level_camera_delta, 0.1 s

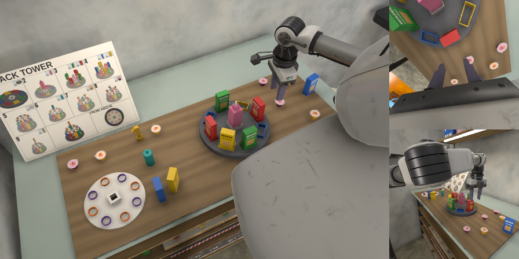R 232 714 713, 0 100 0, -19 0 98, 44. Base. Camera 862, -4 78 62, 100 6 0

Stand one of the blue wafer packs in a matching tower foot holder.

R542508533501486500500
